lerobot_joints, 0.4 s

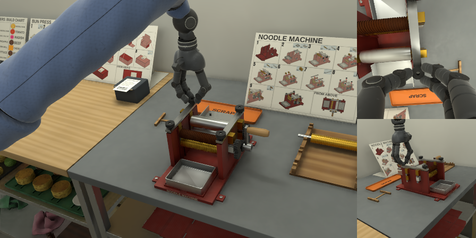R joints -7 122 -10 105 -64 26 62, 561 -733 185, 0 0 -100, 66 75 0, 16, tips 0 -19 175, 15 19 177, -15 18 177. Torso joints 660. Base. Camera -506 -666 760, 85 -1 -52, -7 -99 -11
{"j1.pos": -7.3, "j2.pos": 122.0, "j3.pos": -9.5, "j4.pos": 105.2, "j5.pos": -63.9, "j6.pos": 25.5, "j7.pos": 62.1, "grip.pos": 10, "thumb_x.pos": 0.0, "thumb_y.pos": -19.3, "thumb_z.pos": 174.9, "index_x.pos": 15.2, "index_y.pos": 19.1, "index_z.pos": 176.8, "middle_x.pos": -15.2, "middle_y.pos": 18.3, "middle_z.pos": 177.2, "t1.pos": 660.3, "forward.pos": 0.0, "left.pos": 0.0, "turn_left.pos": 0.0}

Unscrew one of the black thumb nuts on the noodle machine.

{"j1.pos": -8.3, "j2.pos": 126.0, "j3.pos": -13.1, "j4.pos": 105.9, "j5.pos": -57.5, "j6.pos": 27.5, "j7.pos": 17.7, "grip.pos": 0, "thumb_x.pos": 0.0, "thumb_y.pos": -3.4, "thumb_z.pos": 167.9, "index_x.pos": 15.2, "index_y.pos": 6.2, "index_z.pos": 171.9, "middle_x.pos": -15.2, "middle_y.pos": 3.3, "middle_z.pos": 171.2, "t1.pos": 661.1, "forward.pos": 0.0, "left.pos": 0.0, "turn_left.pos": 0.0}
